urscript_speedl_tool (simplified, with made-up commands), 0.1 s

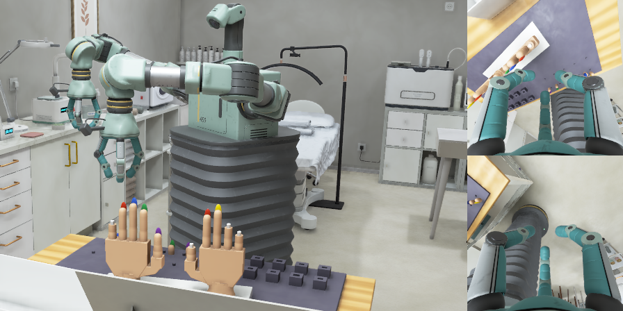R -481 347 1947, 0 100 0, -1 0 100, 39, tips 0 -28 146, 24 14 146, -24 14 147. L -260 364 1401, -1 100 -1, -95 0 30, 39, tips 0 27 146, 23 -14 147, -24 -14 146. Base. Camera 653, 1 22 98, 100 -4 0

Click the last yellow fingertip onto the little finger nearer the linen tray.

right: speedl(in_tool([0.000, 0.000, 0.000, 0.00, 0.00, 0.00]), a=5)
right: rq_move(184)
right: set_thumb([0.000, 0.000, 0.000])
right: set_index([0.000, 0.000, 0.000])
right: set_middle([0.000, 0.000, 0.000])
left: speedl(in_tool([-0.169, 0.133, 0.102, 0.02, 0.00, 0.46]), a=5)
left: rq_move(186)
left: set_thumb([0.000, 0.000, 0.000])
left: set_index([0.000, 0.000, 0.000])
left: set_middle([0.000, 0.000, 0.000])
set_base([0.000, 0.000, 0.00])
